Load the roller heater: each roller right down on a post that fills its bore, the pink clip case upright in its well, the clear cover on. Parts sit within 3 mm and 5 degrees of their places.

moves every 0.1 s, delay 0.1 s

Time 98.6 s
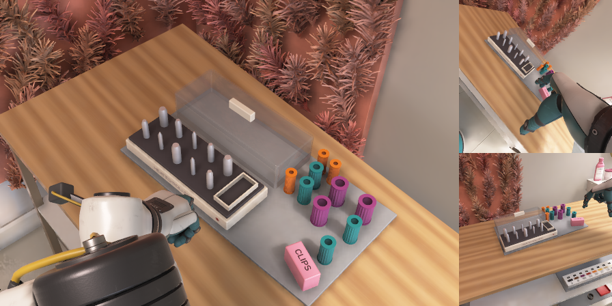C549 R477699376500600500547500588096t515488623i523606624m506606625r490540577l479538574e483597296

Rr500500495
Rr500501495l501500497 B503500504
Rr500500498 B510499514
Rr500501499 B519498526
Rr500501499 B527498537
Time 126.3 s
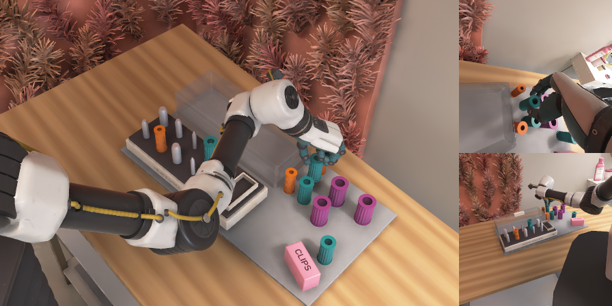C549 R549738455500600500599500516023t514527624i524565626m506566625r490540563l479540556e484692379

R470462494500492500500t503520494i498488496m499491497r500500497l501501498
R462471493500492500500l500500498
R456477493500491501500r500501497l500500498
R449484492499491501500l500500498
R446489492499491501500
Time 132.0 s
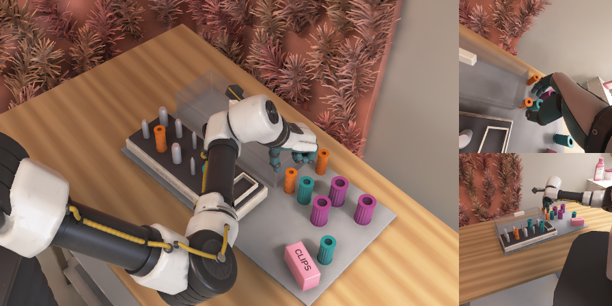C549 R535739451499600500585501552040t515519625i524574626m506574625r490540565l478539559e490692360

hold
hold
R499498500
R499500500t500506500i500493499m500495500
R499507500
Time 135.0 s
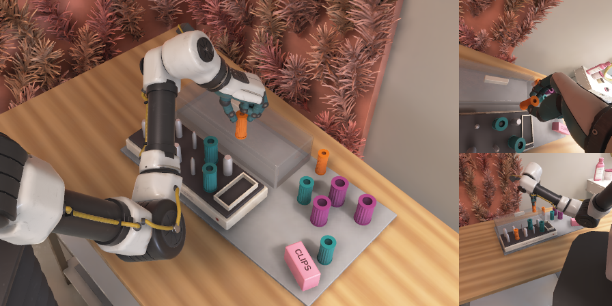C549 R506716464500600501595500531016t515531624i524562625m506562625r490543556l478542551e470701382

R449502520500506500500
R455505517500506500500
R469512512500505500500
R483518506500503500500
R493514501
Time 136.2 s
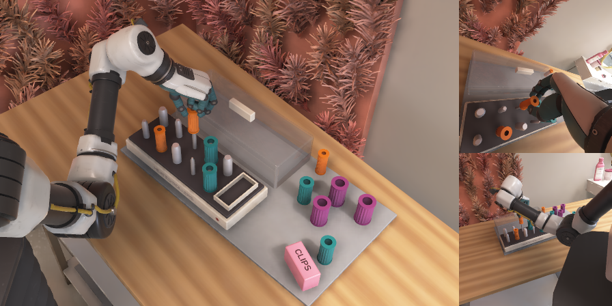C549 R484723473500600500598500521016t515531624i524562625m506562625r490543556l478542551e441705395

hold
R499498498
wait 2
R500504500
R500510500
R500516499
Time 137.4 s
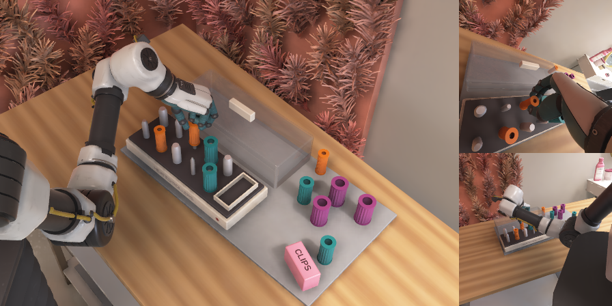C549 R484734473500600500598500521016t515531624i524562625m506562625r490543556l478542551e441707392

R499506499
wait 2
R499499499
hold
Rt501510497i499495498m500496498
R499498499t499500500i500499500m500499500
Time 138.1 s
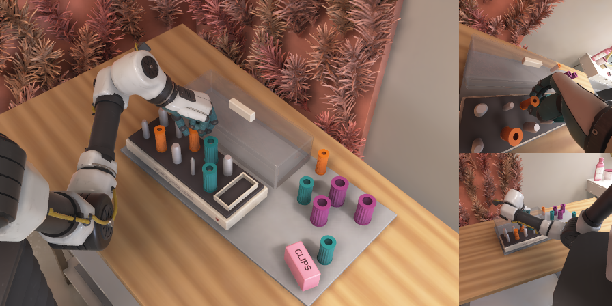C549 R484738473500600500598500521016t515531624i524562625m506562625r490543556l478542551e440708391

Rt500498500i500502500m500502500
R499497500t500496500i500504500m500504500
R500492499500501500500t500491500i500511500m500511500r500499502l500499501
R500482498500502500500t500487500i500514500m500514500r500497503l501497503
R506478492500505499500t500491500i500510500m500510500r500498506l500499504
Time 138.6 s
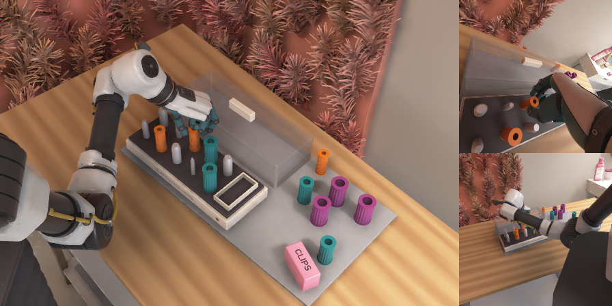C549 R484737473500600500598500520027t515525625i524567625m506567625r490543556l478542551e440707391

R517482482500509499500r500499504l500499503
R527490472500513500500l501499506
R534498465500515500500r500500502
R537503462499517500500r500500502
R538505461499517500500r500500502
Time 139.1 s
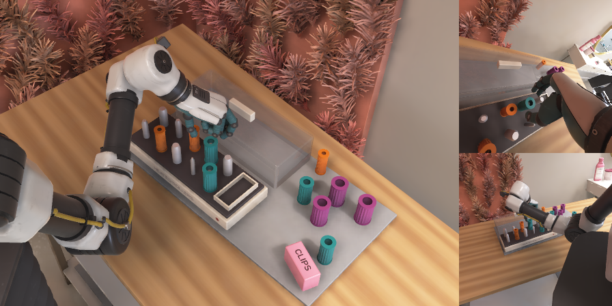C549 R494731463500600501600500503046t515516625i524577625m506577625r490540562l479539558e450707387

R537505462500517500500r500500502
R537505462500517500500r500500502
R537505462500517500500r500500502
R538505461499517500500
R537505462499517500500
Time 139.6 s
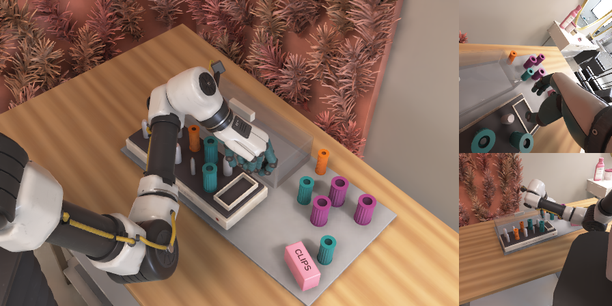C549 R515735443500600500596500472046t515516625i524577625m506577625r490540565l479539559e469704374

R537505462500517500500
R537505462500517499500
R537505462500517499500
R537505462499516500500
R537505462499517500500
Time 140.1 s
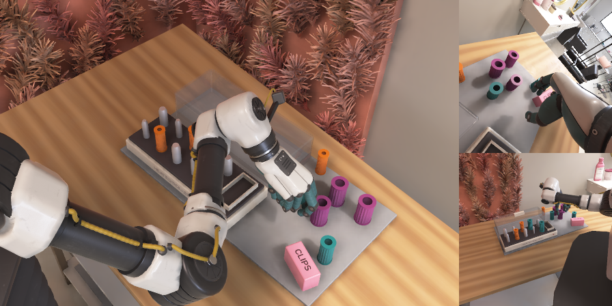C549 R535739424500600500583500444046t515516625i524577625m506577625r490540566l479539559e488694360

R534504466500516500500
R527503472500512500500
R518501481500508500500
R507499492
hold
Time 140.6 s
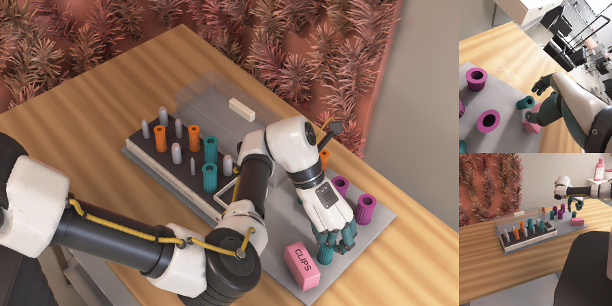C549 R551742408500600500567500426046t515516625i524577625m506577625r490540566l479539559e498682354

R498498500
hold
hold
R499507501t500505500i500495500m500495500
R498515501
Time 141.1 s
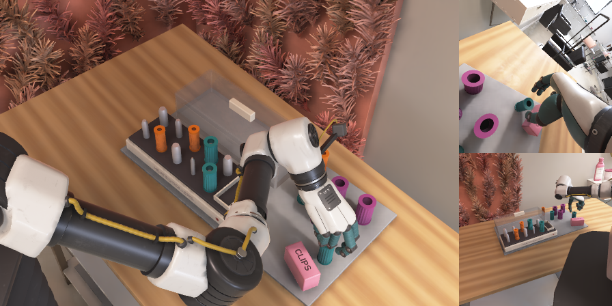C549 R552742407500600500567500426046t515516625i524577625m506577625r490540566l479539559e498682354

R498515500t500505500i500495500
R498509500t500505500i500495500m500496500
Rt500505500i500495500m500496500
R499500500t500505500i500495500m500496500
Rt500505500i500495500m500496500
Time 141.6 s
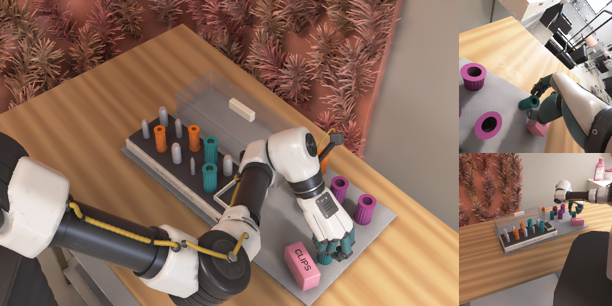C549 R551748408500600500567500426031t515523625i524569625m506570625r490540566l479539559e494687356

Rt500502500i500495500m500496500
Rt501500500i499500500m500496500
Rt501503499i499499500m501500500
Rt501511498i499496499m500498499r500500499l500501499
R499496500t501518496i499491498m500495498r500500497l500500498
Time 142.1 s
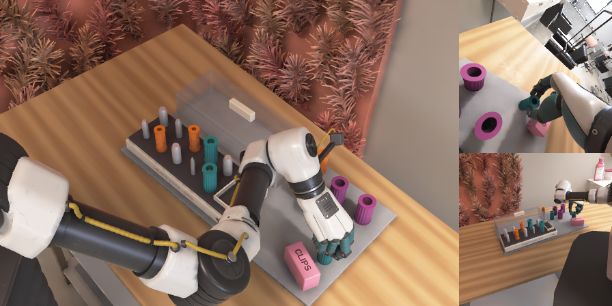C549 R552748408500600500567500426027t515524625i523566626m506566625r490540566l479539559e494687356

R499483500500499499500t501516496m499494498l501500497
R498469503500497499500t501515496m500493497r500500497l501500497
R495461512500494500500t502516495i499490497m500492497r500500497
R491462523500491501500t502517495r500500497l500500498
R486468536500490500500r500500497l500500498
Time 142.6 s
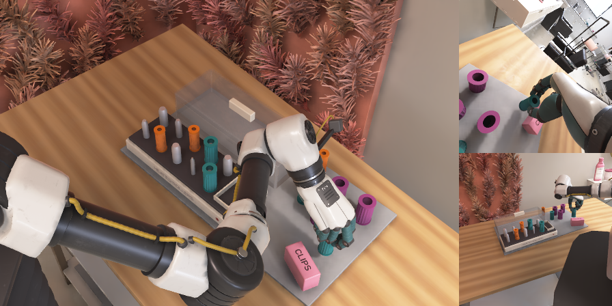C549 R551738410501600500570500429024t514528624i524566626m506566625r490540562l479539556e499680353

R482477546499490500500r500500497l500500498
R478484553499489500500t503518495i498490497m499491497l500501498
R476488554500489500500t503520494i498489497m499490497r500501498l500501498
R473489553500489500500
R471489550500489500500l500501499
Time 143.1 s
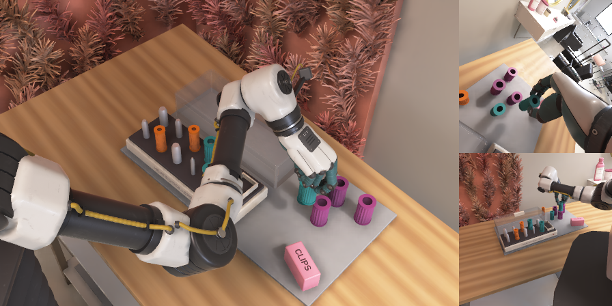C549 R542727433500600500582500443023t514528624i524565626m506566625r490540558l479540553e488691374

R467489548500488499500r499501499l500501499
R465489545501488499500
R461488542501488500500
R458488538500488500500t504520494r500501499l500501499
R453488534500488500500
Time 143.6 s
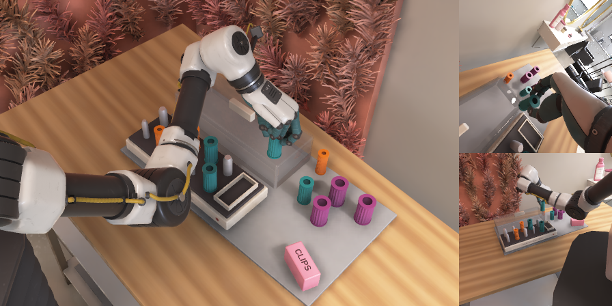C549 R525722458500600500592500461023t514528624i524565626m506566625r490542557l478541551e470694395

R451488531501488500500
R449488527501488500500
R447488524500489500500
R445489522500489500500
R446491520501489500500
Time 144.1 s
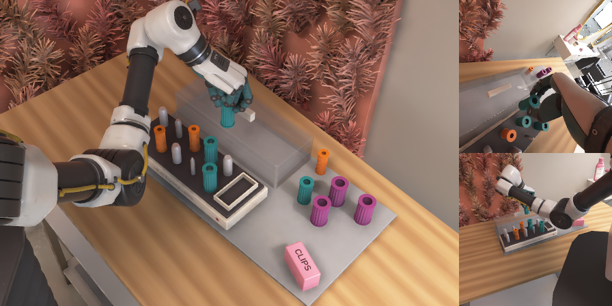C549 R499716473500600500598500482023t515527624i524565626m506565625r490542556l478542550e451696406

R450499516501490500500
R455508513500491500500
R469518508500492500500
R483523504500493500500
R493517500
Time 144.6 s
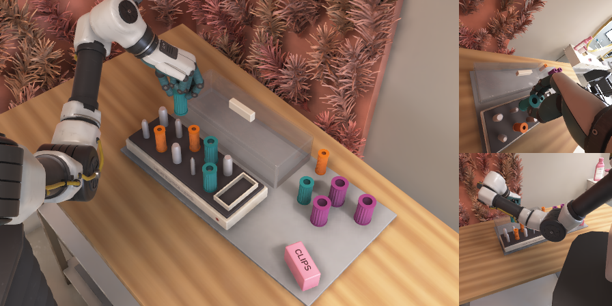C549 R477717481501600500600499498023t515527624i524565626m506565625r490542556l478542550e433697408

Rt502520494i498488496r500501500
hold
hold
R500503500
R500510500
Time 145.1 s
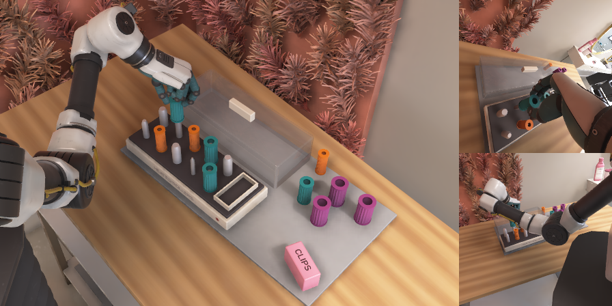C549 R474723482501600500600499503023t514527624i524565625m506565625r490543556l478542550e432699406

R500516499
R499518499
R499520499
R499521498
R499517498
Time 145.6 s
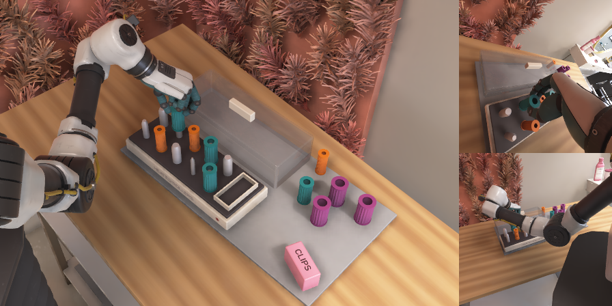C549 R475732482501600500600499503023t514527624i524565625m506565625r490543556l478542550e432700404

R499512499
R499506499
hold
hold
R499498499t501511497i499494498m500496498
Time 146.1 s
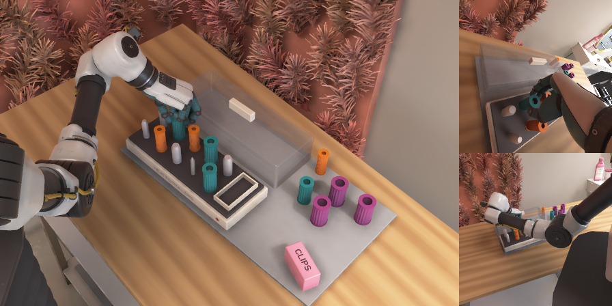C549 R474738482501600500600499503023t514527624i524565625m506565625r490543556l478542550e432701403

Rt500499500i500499500m500499500
R499497500t500498500i500502500m500502500
R499495499t500497500i500504500m500504500
R499485499t501491500i500511500m500511500r500499502l500499501
R502475497t501487500i500514500m500514500r500500504l501498505
R510472492t501491500m500510500r500499504l500498504
R520478485r500497504l501498506
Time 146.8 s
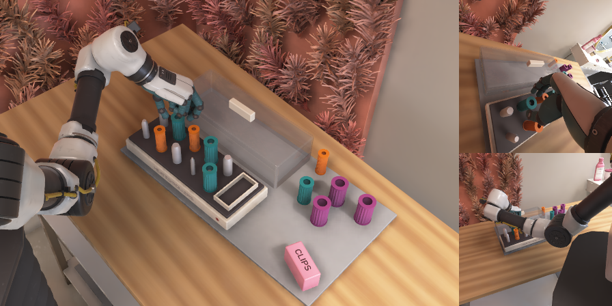C549 R475733482501600500600499503044t515517625i524575626m506576625r490542558l478541552e432701404

R532489477r500498504
R540499471r500499505l501500504
R544505469l500500502
R543507469
R542507470500500500500r500500501
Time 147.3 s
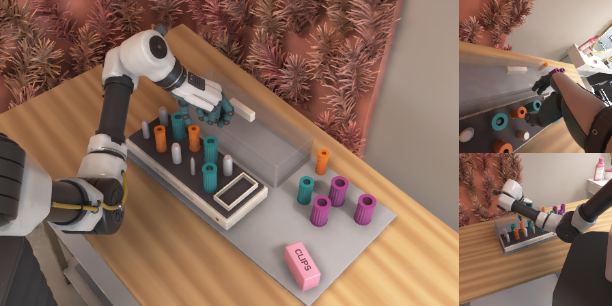C549 R492729470501600500600499503053t515513625i524581625m506581625r490540565l479539559e447704395

R542507469
R542507470
R543507469500500500500
R543507469i500499500
R544508469
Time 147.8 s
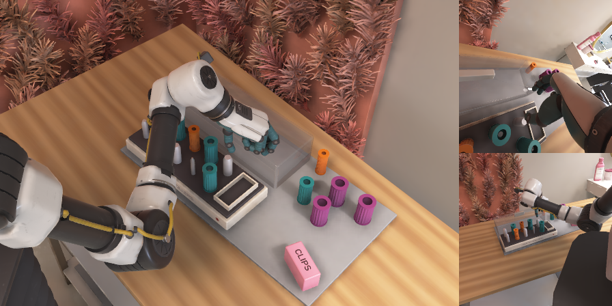C549 R515734455500600500600500503053t515513625i524581625m506581625r490540566l478539559e468704378

R544508469
R543507470
R542507470
R542507470
R536506474
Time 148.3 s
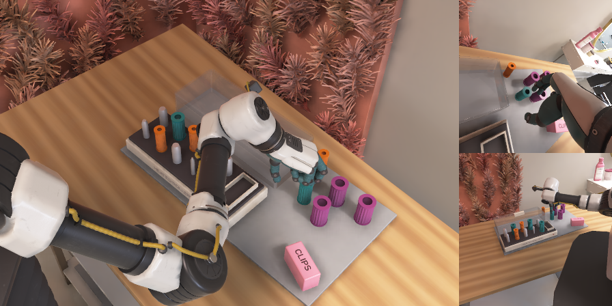C549 R539739440500600500600500503053t515513625i524580625m506581625r490540566l478539559e488693361

R527503481
R514501490
hold
R499498500
hold
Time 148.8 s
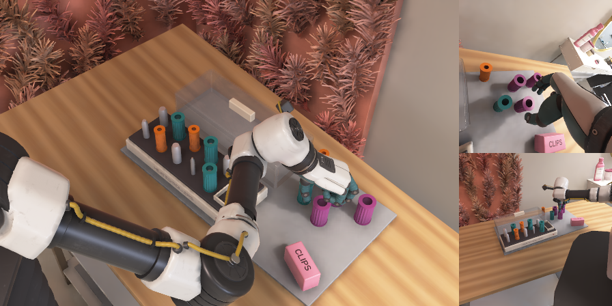C549 R551742431500600500600500503053t515513625i524580625m506581625r490540566l478539559e495686354

R499500500t500505500i500495500m501495500
R499507500
R498514500t500505500i500495500m500495500
R498514500t500504500i500495500m500495500
R498509500t500504500i500495500m500495500
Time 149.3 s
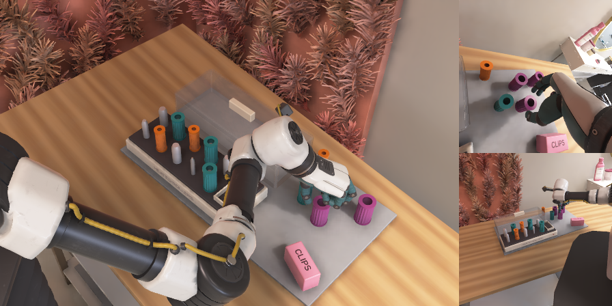C549 R551745431500600500600500503043t515517625i524575625m507576625r490540566l478539559e493688355

R499504500t500504500i500495500m500495500
R499500500t500505500i500495500m500495500
Rt500505500i500494500m500495500
Rt500501500i499499500m500498500
Rt500508498i499497499m500497499r500500499
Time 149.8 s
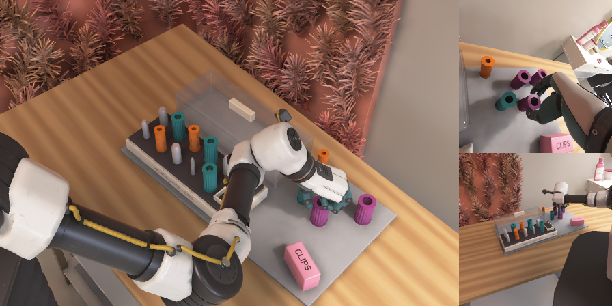C549 R551748431500600500600500503032t515522625i524569626m506569626r490540566l478539559e492690356

Rt501516496i499493498m500494498r500500497l501501498
Rt502522494i499490497m499491496
R499495500t502520494r500500497l501500497
R498483500500499500500t502520495i498488497m500490496r500500497l500500498
R497469501500498500500m500490497l500500498
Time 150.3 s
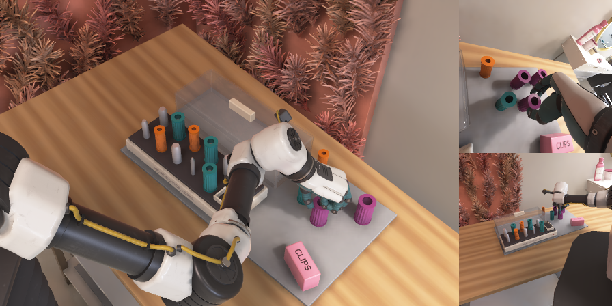C549 R551748431500600500600500503029t515524624i524568625m506568625r490540563l479540557e492690356

R492459504500496500500r500500497l500500498
R484456507500495500500
R474460512500495500500r500501497l500501498
R466467517500494500500
R458476521500494501500l500501498
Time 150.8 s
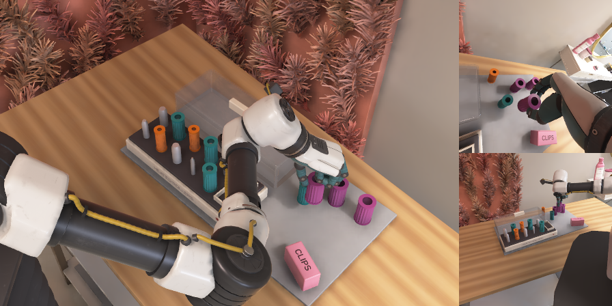C549 R546731433501600501600499509029t515524624i524568625m506568625r490540559l479540554e501677351

R452483524499494501500r499501498l500501498
R448489526499494500500
R447493527500493500500
R447496526500493500500r500502499
R450498524500494500500
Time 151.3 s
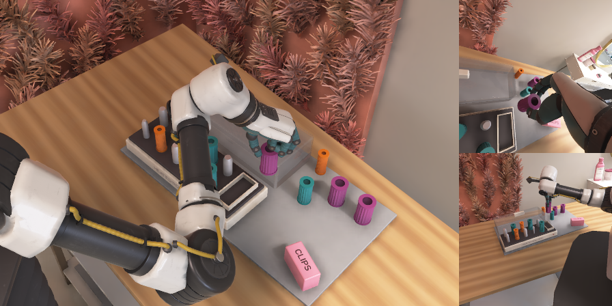C549 R520721446500600500598500521029t515524624i524568625m506567625r490542556l478541551e486695362

R459502520500495500500
R470505515500496500500
R484504508
R494500502500499500500
hold
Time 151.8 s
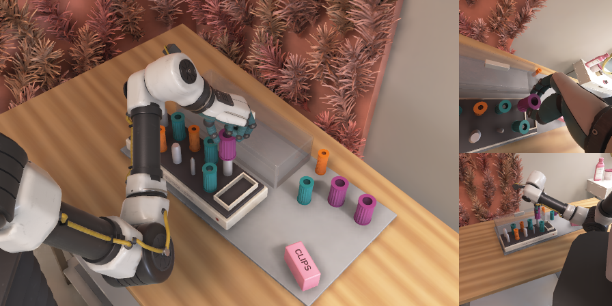C549 R502723455500600500596500528029t515524624i524568625m506567625r490543556l478541551e465706374

hold
R500501499
R501503500
R500506500
R499508499
